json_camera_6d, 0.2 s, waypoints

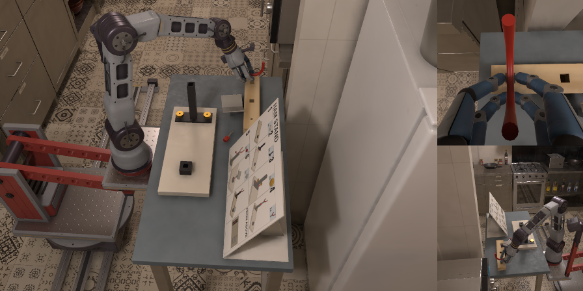R 118 -281 1623, 48 58 65, -6 76 -64, 14, tips 18 -14 147, 18 16 147, -18 8 147, -18 -8 147. Base. Camera 1121, -2 -65 -76
{"arm": {"position": [0.118, -0.281, 1.623], "rotation": [0.874, -0.274, -0.402, -0.056, 0.765, -0.642], "gripper": 0.014, "thumb": [0.018, -0.014, 0.147], "index": [0.018, 0.016, 0.147], "middle": [-0.018, 0.008, 0.147], "ring": [-0.018, -0.008, 0.147]}, "base": [0.000, 0.000, 0.000]}

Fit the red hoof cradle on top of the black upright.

{"arm": {"position": [0.118, -0.281, 1.624], "rotation": [0.876, -0.265, -0.403, -0.062, 0.767, -0.639], "gripper": 0.000, "thumb": [0.018, 0.008, 0.135], "index": [0.018, -0.016, 0.130], "middle": [-0.018, -0.021, 0.128], "ring": [-0.018, 0.021, 0.128]}, "base": [0.000, 0.000, 0.000]}
